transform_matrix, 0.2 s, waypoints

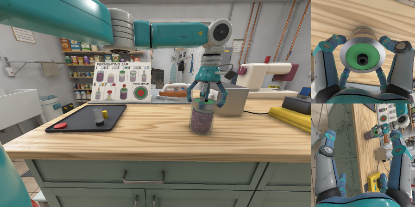R 373 -255 312, 15 83 -54, 98 -5 19, 126, tips 0 -73 123, 72 0 123, 0 72 123, -72 0 123. L 546 162 121, 0 0 -100, -99 -14 0, 88, tips 0 51 123, 52 0 123, 0 -51 123, -50 0 123. Base. Head 40 19. Camera 147 60 244, 72 61 -33, 65 -76 0
right matrix: -0.128 0.980 0.151 0.373 0.558 -0.055 0.828 -0.255 0.820 0.191 -0.540 0.312; gripper: 0.126; thumb: 0.000 -0.073 0.123; index: 0.072 0.000 0.123; middle: 0.000 0.072 0.123; ring: -0.072 0.000 0.123
left matrix: 0.139 -0.990 -0.001 0.546 -0.990 -0.139 0.001 0.162 -0.001 0.001 -1.000 0.121; gripper: 0.088; thumb: 0.000 0.051 0.123; index: 0.052 0.000 0.123; middle: 0.000 -0.051 0.123; ring: -0.050 0.000 0.123
base: 0.000 0.000 0.000
head: 0.706 0.338

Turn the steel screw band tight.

right matrix: -0.129 0.980 0.152 0.374 0.558 -0.055 0.828 -0.255 0.820 0.191 -0.540 0.311
left matrix: 0.138 -0.990 -0.003 0.546 -0.990 -0.138 0.002 0.163 -0.003 0.002 -1.000 0.127; gripper: 0.100; thumb: 0.000 0.060 0.123; index: 0.061 0.000 0.123; middle: 0.000 -0.060 0.123; ring: -0.059 0.000 0.123
head: 0.704 0.338
